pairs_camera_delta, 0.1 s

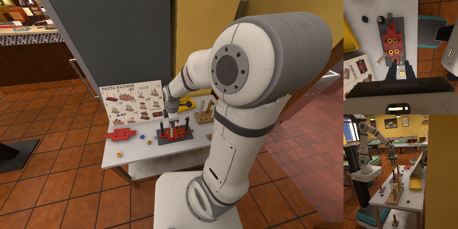R 2 53 670, 0 67 75, 21 73 -65, 22. Base. Camera 721, 0 -66 -75

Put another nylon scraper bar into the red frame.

position x=+23 y=-28 z=-12 rotation rx=-0.1 ry=+0.0 rz=+0.0 | base forward=+0 left=+0 turn_left=+0.0
